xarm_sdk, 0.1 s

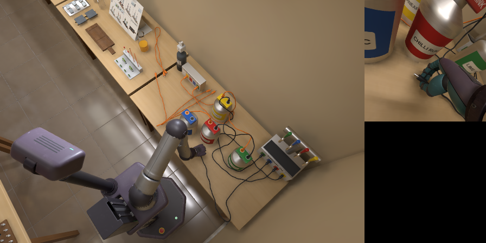R 490 55 814, 0 4 -100, 98 -20 -1, 10, tips 16 37 123, 23 62 125, 6 61 124, -10 42 57, -22 41 51. Base. Camera 181 -180 2332, 22 29 -93, 78 -63 -1
arm.set_servo_cartesian([490.0, 55.5, 814.4, -179.5, -2.3, 78.4])
arm.set_gripper_position(87)
arm.move_thumb(15.9, 36.5, 122.9)
arm.move_index(22.7, 61.9, 124.7)
arm.move_middle(6.0, 60.8, 124.1)
arm.move_ring(-10.2, 41.7, 56.6)
arm.move_little(-21.7, 41.5, 51.5)
base.move(0.0, 0.0, 0.0)

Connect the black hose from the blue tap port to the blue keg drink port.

arm.set_servo_cartesian([489.1, 61.1, 884.8, -179.3, 0.1, 81.2])
arm.set_gripper_position(1)
arm.move_thumb(16.9, 59.5, 112.9)
arm.move_index(21.1, 48.7, 119.9)
arm.move_middle(5.4, 49.3, 119.0)
arm.move_ring(-10.5, 41.9, 56.4)
arm.move_little(-21.1, 41.1, 51.7)
base.move(0.0, -0.2, 0.0)
